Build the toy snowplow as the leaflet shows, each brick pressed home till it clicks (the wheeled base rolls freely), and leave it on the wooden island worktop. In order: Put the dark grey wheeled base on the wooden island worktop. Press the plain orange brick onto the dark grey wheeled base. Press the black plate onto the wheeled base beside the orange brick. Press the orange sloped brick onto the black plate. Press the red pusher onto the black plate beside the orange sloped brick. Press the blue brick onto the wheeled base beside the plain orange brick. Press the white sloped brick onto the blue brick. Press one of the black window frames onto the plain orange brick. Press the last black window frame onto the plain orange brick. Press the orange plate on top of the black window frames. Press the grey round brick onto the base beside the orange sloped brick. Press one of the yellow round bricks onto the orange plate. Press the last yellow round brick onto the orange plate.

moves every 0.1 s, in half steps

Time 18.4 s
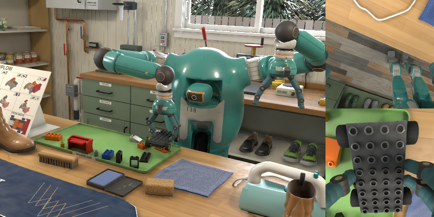C516 R507619577500600500595500468058t500462645i512537646m488537646e444553621 L600575547501600500401501516126t500575645i512426647m488426647e652542596

R573502480499432498500
R572502479499432498500
R573500480499432498500e561504462
R573500480499432498500e563500465
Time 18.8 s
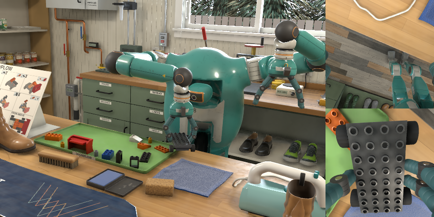C516 R523619573500600501598499519058t500462645i512537646m488537646e456555611 L600575547501600500401501516126t500575645i512426647m488426647e652542596

R568502481497432499500
R565502483497432499500
R557502485500432500500
R548502486500432500500
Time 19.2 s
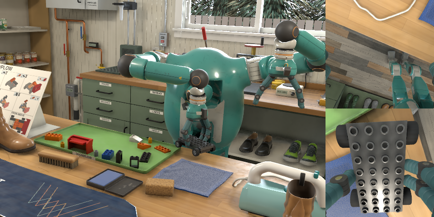C516 R536620569500600501575500566058t500462645i512537646m488537646e469557605 L600575547501600500401501516126t500575645i512426647m488426647e652543595

R544502487499434498500
R544504487499444498500
R549518488500466500500e552508489
R551530487e555512489
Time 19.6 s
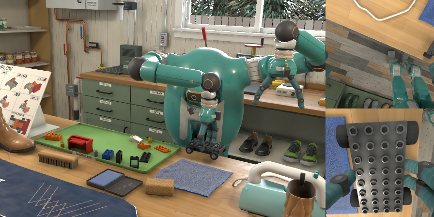C516 R547622566500600501549499587058t500462645i512537646m488537646e480559603 L600575547501600500401501516126t500575645i512426647m488426647e652542596

R534534490
R511534498
R500524500
R498514501
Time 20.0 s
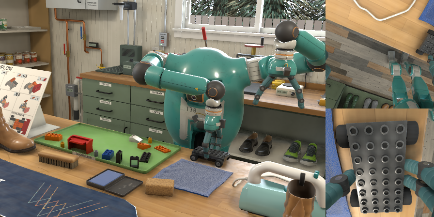C516 R550629565500600501549499587058t500462645i512537646m488537646e485563602 L600575547501600500401501516126t500575645i512426647m488426647e652543595

R500508500
hold
hold
hold
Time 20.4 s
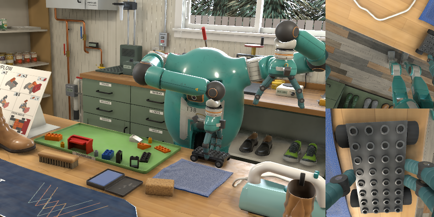C516 R550629565500600500549500587058t500462645i512537647m488537646e485563602 L600575547501600500401501516126t500575645i512426647m488426647e652542596

R498502501t500514497i500489498m500489498
R500500500t500505500i500496500m500496500
Rt500499500i500501500m500501500
Rt500498500i500502500m500502500
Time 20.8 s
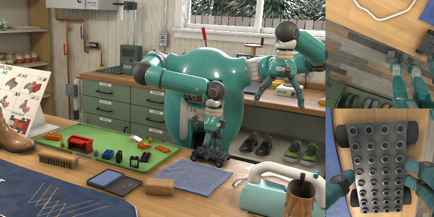C516 R550629565500600500549500587062t500460645i512539647m488539647e485563602 L600575547501600500401501516126t500575645i512426647m488426647e652543595

Rt500497500i500503500m500503500
R500498500t500496500i500504500m500504500
R500488500t500496500i500504500m500504500
R496474500t500505500i500495500m500495500
R479462504t500512500i500488500m500488500
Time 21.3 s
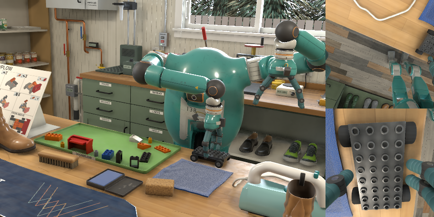C516 R549626565500600501549500587067t500457645i512542647m488542647e484562602 L600575547501600500401501516126t500575645i512426647m488426647e652542596

R459454509500502500500
R439466515500514500500t500502500i500498500m500498500
R431484518500530500500t500508499i500494499m500494499e432482519
R431494518500546500500t500502500i500498500m500498500e434484523
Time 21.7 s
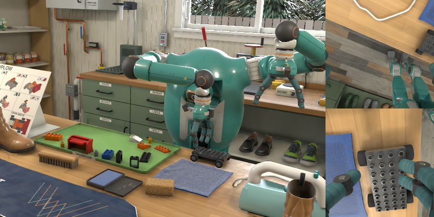C516 R537619568500600500559500581049t500467645i512532647m488532647e472557605 L600575547501600500401501516126t500575645i512426647m488426647e652542596

R432494517500558500500t500509499i500492499m500492499
R412496522501564502500t500501500i500498500m500498500
R389496527501564502500t500506499i500496499m500496499
R381496528503564501500t500498500i500501500m500501500
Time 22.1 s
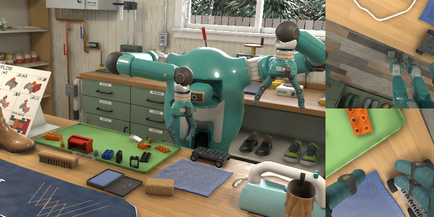C516 R518618573500600500589500545037t500473645i512527646m488527646e454555613 L600575547501600500401501516126t500575645i512426647m488426647e652542596

R382496530502564499500t500498501e409484566
R382496530500562500500i500502501m500502501
R382496530501564502500
R382496530501564502500
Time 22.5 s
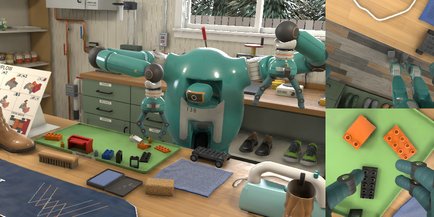C516 R492617580501600500600499498040t500471646i512528647m488528647e435553629 L600575547501600500401501516126t500575645i512426647m488426647e652543596

R379496529501564502500
R381496528501562502500e450482586
R383496529501562502500
R382496530500564500500
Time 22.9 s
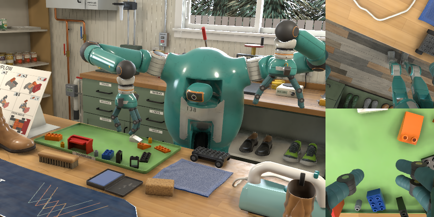C516 R465616586500600500587500451041t500471646i512529647m488529647e423549648 L600575547501600500401501516126t500575645i512426647m488426647e652542596

R382498530502562499500
R381494528501562502500
R381494528501564502500
R381496528501564502500
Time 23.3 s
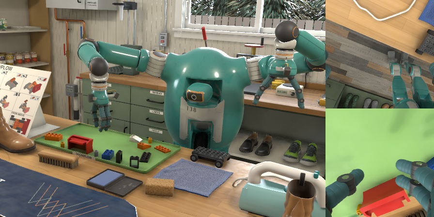C516 R438615593500600500554500416041t500471646i512529647m488529647e418548665 L600575547501600500401501516126t500575645i512426647m488426647e652542596

R383496529500562500500
R389496527500564500500
R403496523501564502500
R428498517501562502500
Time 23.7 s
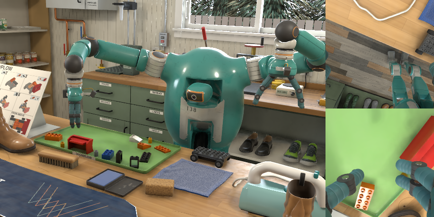C516 R414614599501600500508500400041t500471646i512529647m488529647e417547673 L600575547501600500401501516126t500575645i512426647m488426647e652542596

R445500514501560502500
R440502514501538502500
R432504517
R445506514498502501500e499494503
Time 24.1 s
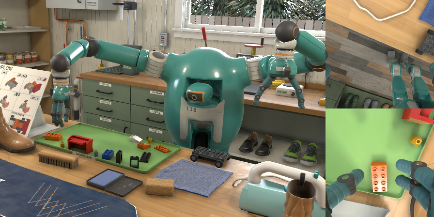C516 R400615602500600501479501402041t500471646i512529647m488529647e416547675 L600575547501600500401501516126t500575645i512426647m488426647e652542596

R467506507
R485502502
hold
hold
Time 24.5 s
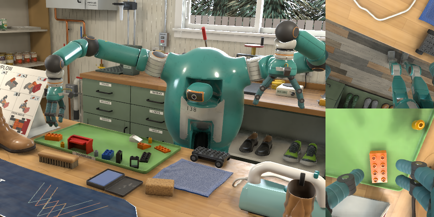C516 R396615603500600500479500402041t500471646i512529647m488529647e416546675 L600575547501600500401501516126t500575645i512426647m488426647e651542596

R500500500
R500502500
R494510502
R488518503
R480534506500498500500
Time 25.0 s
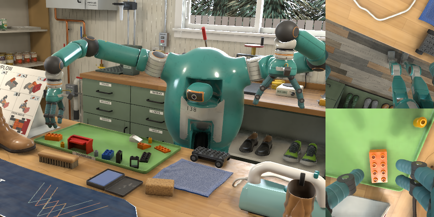C516 R394618604500600500479500402041t500471646i512529647m488529647e416547675 L600575547501600500401501516126t500575645i512426647m488426647e651542596

R476546508
R483548506
R495544503
R500532500
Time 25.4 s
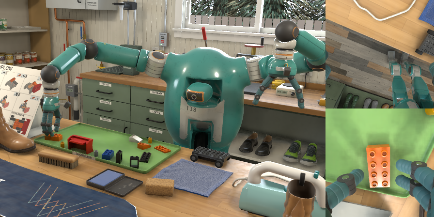C516 R391628605500600500480500402041t500471646i512529647m488529647e416550673 L600575547501600500401501516126t500575645i512426647m488426647e651542596

R500520500
R500510500
hold
hold
Rt500505500i500495500m500495500
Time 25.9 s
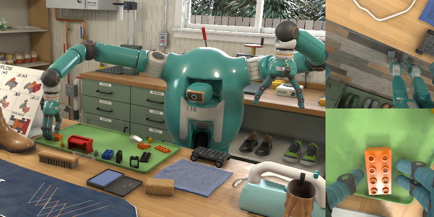C516 R391630605500600500480500402041t500471646i512529647m488529647e416551673 L600575547501600500401501516126t500575645i512426647m488426647e651542596

Rt500506500
Rt500506500i500495500m500495500
Rt500506500i500495500m500495500
Rt500506500i500495500m500495500
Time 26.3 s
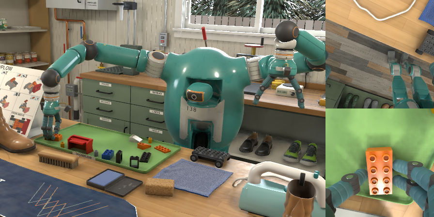C516 R391630605500600500480500402029t500477646i512523647m488523647e416551673 L600575547501600500401501516126t500575645i512426647m488426647e651542596

Rt500501500i500499500m500498500
Rt500511496i500492497m500492497
Rt500522490i500484494m500484494
Rt500530485i500477491m500478491
Rt500528486
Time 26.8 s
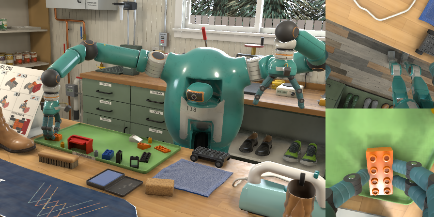C516 R391630605500600500480500402025t500480645i512522646m488522646e416551673 L600575547501600500401501516126t500575645i512426647m488426647e651542596

Rm500477491
Ri500477491
hold
R500498500
R500488500
R502472499
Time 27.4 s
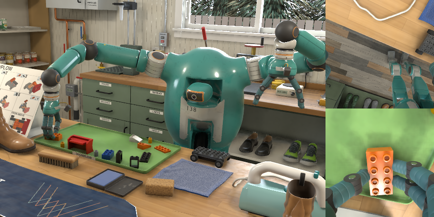C516 R391629605500600500480500402025t500480645i512522646m488522646e416550673 L600575547501600500401501516126t500575645i512426647m488426647e651542596

R512450497
R529434494500498500500
R561440485500492500500
R591456476500484500500
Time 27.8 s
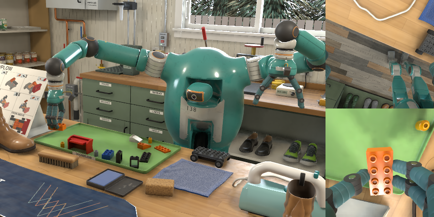C516 R398617603500600499483499401025t500480645i512522646m488522646e416547675 L600575547501600500401501516126t500575645i512426647m488426647e651542596

R608476472502474499500
R615492473502466499500
R621500471499466498500e504496469
R620502469499470498500
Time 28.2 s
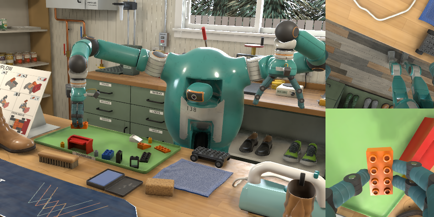C516 R423614597500600500505500400025t500480645i512522646m488522646e417546671 L600575547501600500401501516126t500575645i512426647m488426647e651542596

R618502470500472500500
R620502469499472498500
R618504470501474497500
R620502469501474497500
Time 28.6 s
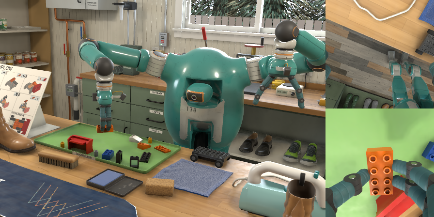C516 R450615590500600500526500404025t500480645i512522646m488522646e419548658 L600575547501600500401501516126t500575645i512426647m488426647e652542596

R618502470499472498500e529504423
R621502471499472498500
R618502470500474500500
R618504470500472500500
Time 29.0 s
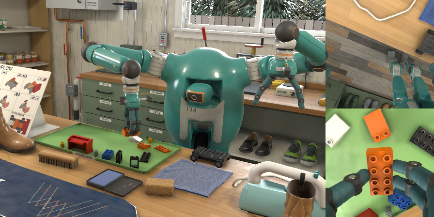C516 R476615583500600500546500411025t500480645i512522646m488522646e427550640 L600575547501600500401501516126t500575645i512426647m488426647e652542596

R620504469499472498500e560508415
R618502470499474498500e568504420
R618502470499474498500e577506423
R620502469499472498500e585508428
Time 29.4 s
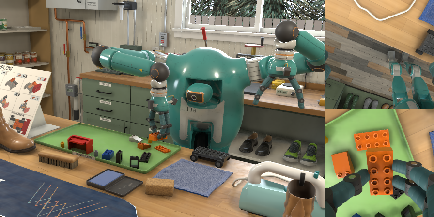C516 R503616577501600499563499423025t500480645i512522646m488522646e443551622 L600575547501600500401501516126t500575645i512426647m488426647e652542596

R620502469501472497500e591510434
R618504470501472497500e596512439
R614502471499464498500e597510448
R610502471499458498500e598510457
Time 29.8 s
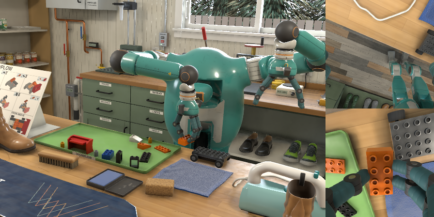C516 R530616570501600500580499440025t500480645i512522646m488522646e464553608 L600575547501600500401501516126t500575645i512426647m488426647e651542596

R598506476499472498500e590510467
R583506478e579508479
R555510486
R531508492
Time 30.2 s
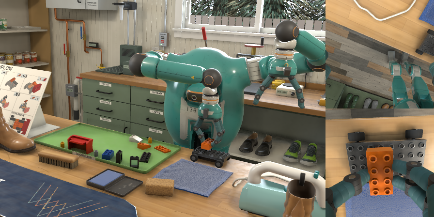C516 R548618565502600500587499451025t500480645i512522646m488522646e482555603 L600575547501600500401501516126t500575645i512426647m488426647e652542596

R512508497
R503502498
hold
hold
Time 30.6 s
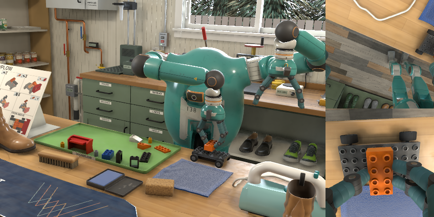C516 R549619565502600500587498450025t500480645i512522646m488522646e483556602 L600575547501600500401501516126t500575645i512426647m488426647e652542596

R500508500497500499500
R500514500
R498516501
R501512502
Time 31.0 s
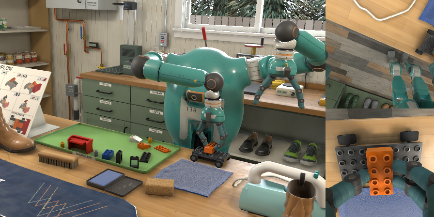C516 R549621565502600499587498451025t500480645i512522646m488522646e483557602 L600575547501600500401501516126t500575645i512426647m488426647e652542596

hold
R500502500
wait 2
R500502500t500526488
R498504501
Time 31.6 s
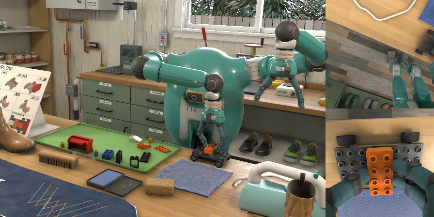C516 R549622565502600499587498451025t500480645i512522646m488522646e483558602 L600575547501600500401501516126t500575645i512426647m488426647e652542596

hold
R500502500
R500502500
R500504500
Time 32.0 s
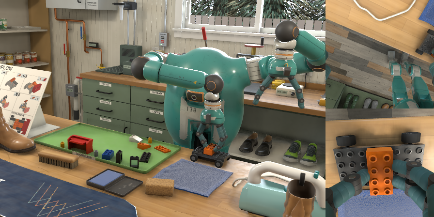C516 R549623565502600499587498451025t500480645i512522646m488522646e483558602 L600575547501600500401501516126t500575645i512426647m488426647e652542596

R500508500
R500512500
R500516500
R500522500
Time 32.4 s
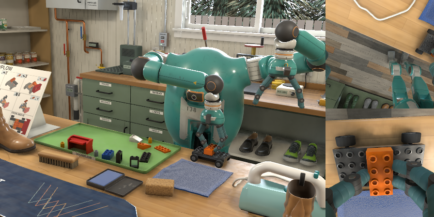C516 R550623565503600498587497451025t500480645i512522646m488522646e483559602 L600575547501600500401501516126t500575645i512426647m488426647e652542596

R498526501
R498528501
Rt500527487i500478492m500478492
R497524502
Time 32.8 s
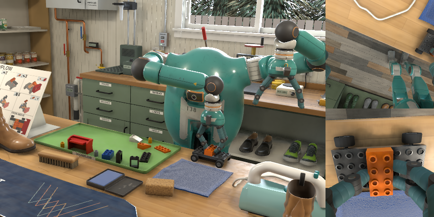C516 R550624565503600498587497451025t500480644i512522646m488522646e483559602 L600575547501600500401501516126t500575645i512426647m488426647e651542596

R497524502
hold
hold
R498512501t500521492i500483495m500483495
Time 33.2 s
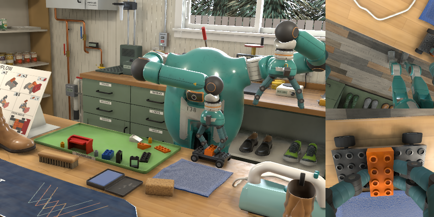C516 R550624565503600498587496451025t500480644i512522646m488522646e483559602 L600575547501600500401501516126t500575645i512426647m488426647e651543595

R500504500t500507498i500494499m500494499
R500502500t500499500i500501500m500501500
Rt500498500i500502500m500502500
Rt500497500i500503500m500503500
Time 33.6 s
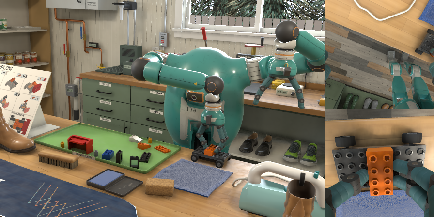C516 R550624565502600499587497451029t500478645i512524646m488524646e483559602 L600575547501600500401501516126t500575645i512426647m488426647e652543595

R500502500t500497500i500503500m500503500
R500490500i500503500m500503500
R497474499t500503501i500496500m500496500
R478458499i500492500m500493500
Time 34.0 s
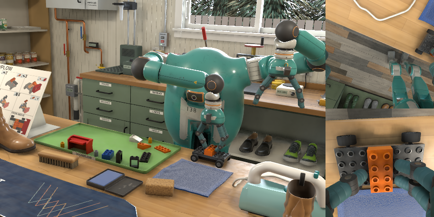C516 R549621565502600499587498451034t500476645i512527647m488526647e483558602 L600575547501600500401501516126t500575645i512426647m488426647e652542596

R452452499501498502500i500490500m500490500e461468510
R416466498501486502500t500505500i500495500m500495500e433474518
R387484498501474502500t500501500i500499500m500499500e411490528
R373494497501472502500t500508498i500496499m500496499e404498535
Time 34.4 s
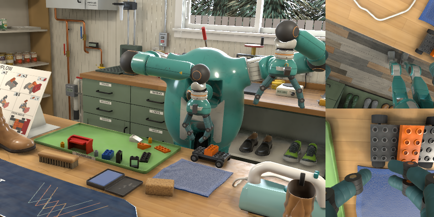C516 R533614564501600499591498459021t500481646i512519647m488519647e469553606 L600575547501600500401501516126t500575645i512426647m488426647e652542596

R372500495501474502500t500501500i500498500m500498500e407502540
R375504496501474502500t500506498i500495499m500495499e414504544
R376502498501474502500t500498501i500500501m500500501e423502546
R390504498501478502500e438500544
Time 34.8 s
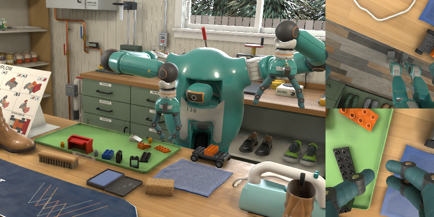C516 R504613564501600500598499479013t500485644i512515646m488515646e450553616 L600575547501600500401501516126t500575645i512426647m488426647e652542596

R412510499501482502500
R439508496
R463510497
R486506500
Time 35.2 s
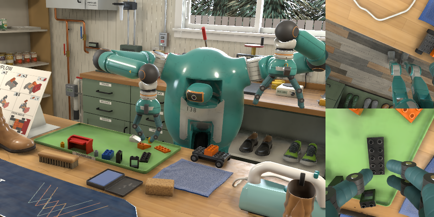C516 R490615564500600500599500486017t500482646i512517647m488517647e442554622 L600575547501600500401501516126t500575645i512426647m488426647e652542596

hold
hold
R500510496
R499522491
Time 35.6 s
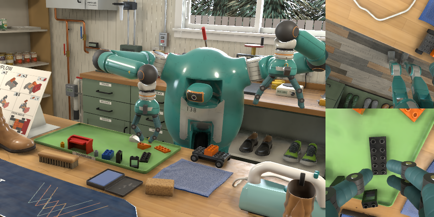C516 R489616563500600500599500486017t500482646i512517647m488517647e442555622 L600575547501600500401501516126t500575645i512426647m488426647e652542596

R496538486
R495548482500498500500
R496548486
R497540492
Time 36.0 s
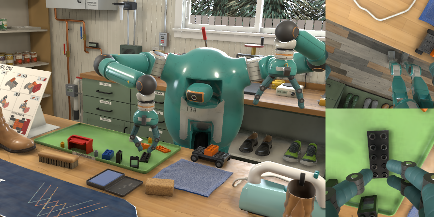C516 R488626560500600501599500487017t500482646i512517647m488517647e444560620 L600575547501600500401501516126t500575645i512426647m488426647e652542596

R498528497
R499520498
hold
hold
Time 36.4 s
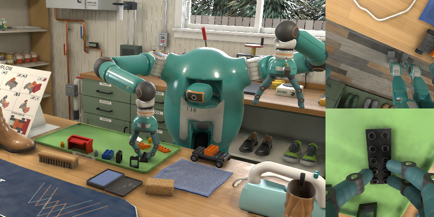C516 R488630560500600500599500487017t500482646i512517647m488517647e444562619 L600575547501600500401501516126t500575645i512426647m488426647e652542596

Rt500505500i500495500m500495500
Ri500494500m500494500
Rt500506500i500494500m500494500
Rt500506499i500493499m500493499
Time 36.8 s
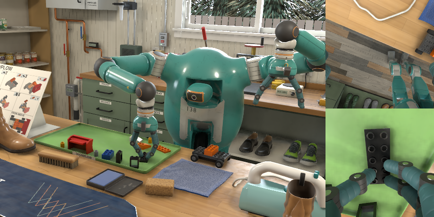C516 R488630560500600500599500487009t500487646i512513647m488513647e444562619 L600575547501600500401501516126t500575645i512426647m488426647e652542596

R500502500t500506500i500498499m500493499
Rt500504498i500496498m500496498
Rt500509495i500491496m500492496
Rt500514493i500487495m500488494
Rt500516492i500486494m500486494
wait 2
R500490500
